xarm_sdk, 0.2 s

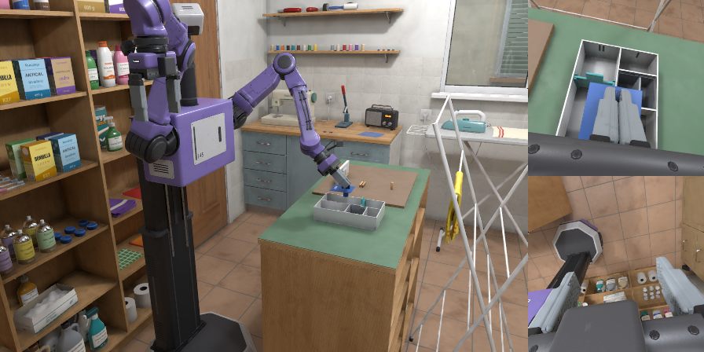R 340 -467 534, 0 0 -100, 0 -100 0, 94. L 541 300 136, 72 2 -69, 2 -100 0, 5. Base. Camera 956 -1131 690, -45 83 -33, 88 47 -2
right.set_servo_cartesian([339.7, -467.3, 534.2, 179.9, 0.0, 0.0])
right.set_gripper_position(850)
left.set_servo_cartesian([540.6, 299.8, 136.3, 179.9, -46.2, 1.5])
left.set_gripper_position(47)
base.move(0.0, 0.0, 0.0)

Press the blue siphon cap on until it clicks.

right.set_servo_cartesian([339.8, -467.1, 534.3, 180.0, 0.0, 0.0])
left.set_servo_cartesian([527.9, 262.9, 133.2, 179.9, -46.1, 1.4])
left.set_gripper_position(2)
